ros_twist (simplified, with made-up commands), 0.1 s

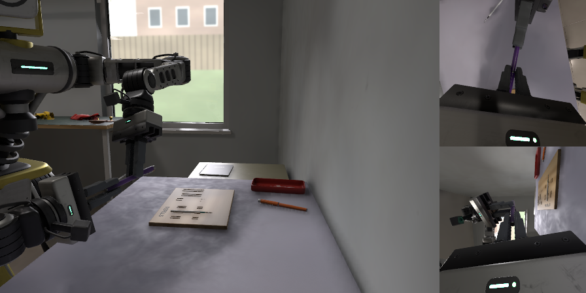R 394 -109 140, 22 97 10, 20 6 -98, 9. L 404 -46 156, 17 -44 -88, -93 24 -29, 11. Base. Camera 780 -617 334, -31 93 -19, 95 31 0

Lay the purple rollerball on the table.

right_twist: {linear: {x: 0.000, y: 0.000, z: 0.000}, angular: {x: 0.00, y: 0.00, z: 0.00}}
right_gripper: {position: 0.000}
left_twist: {linear: {x: 0.000, y: 0.000, z: 0.000}, angular: {x: 0.00, y: 0.00, z: 0.00}}
left_gripper: {position: 0.000}
cmd_vel: {linear: {x: 0.000, y: 0.000}, angular: {z: 0.00}}
